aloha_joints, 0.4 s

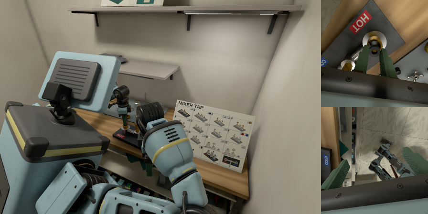R joints 157 72 -82 134 -52 110 -59, 299 -301 218, 0 0 -100, -77 -63 0, 110. L joints 131 31 -87 107 -80 96 33, 473 109 103, 0 0 -100, 69 72 0, 22. Torso joints 334. Base. Camera 19 -588 687, 65 57 -51, 66 -75 1
[2.295, 0.542, -1.514, 1.861, -1.391, 1.667, 0.570, 0.20, 2.737, 1.256, -1.434, 2.347, -0.904, 1.918, -1.029, 1.00, 0.334, 0.000, 0.000, 0.000]

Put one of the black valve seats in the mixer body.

[2.276, 0.552, -1.524, 1.880, -1.412, 1.652, 0.575, 0.18, 2.736, 1.256, -1.434, 2.347, -0.904, 1.918, -1.030, 1.00, 0.334, 0.000, 0.000, 0.000]
